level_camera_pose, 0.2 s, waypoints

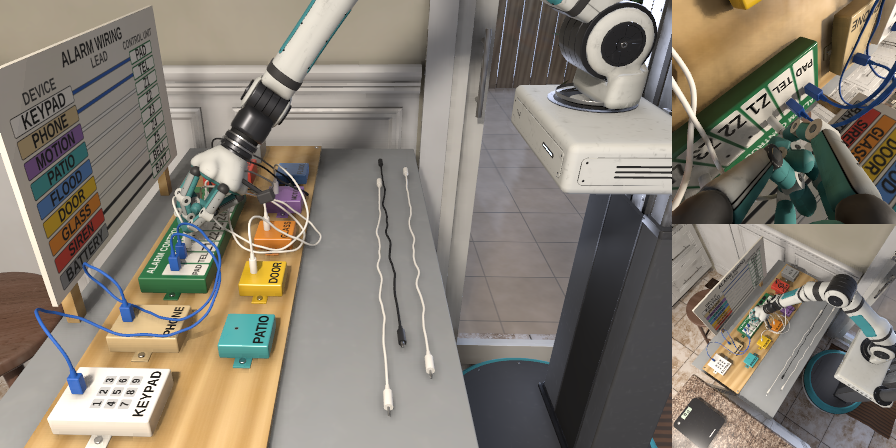R -261 457 811, -55 74 -40, -81 -59 2, 16, tips 0 32 88, 9 0 142, -5 -9 126, -1 6 141, 18 5 103. Base. Camera 1377, -1 49 87, 100 1 0
R435614453445574460419441502016t500500500i500500500m500500500r500500500l500500500 B500500500

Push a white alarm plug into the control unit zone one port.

R435618453446574460419442502024t500496512i483503488m493492485r507484489l502502491 B500499500
